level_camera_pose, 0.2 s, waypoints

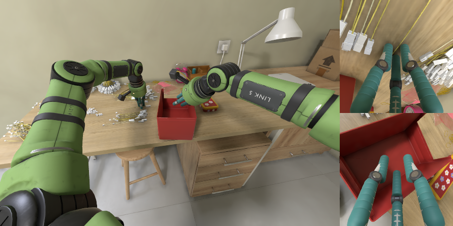R 38 294 462, -42 69 59, 0 -65 76, 28. L -160 428 631, -1 98 18, -94 -7 33, 15. Camera 1195, 0 61 79, 100 0 0
R510574365458569559500435576028 L460607408499598518406493533015

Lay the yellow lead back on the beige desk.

R512563363458569559500435576028 L460607408499598518406493533019
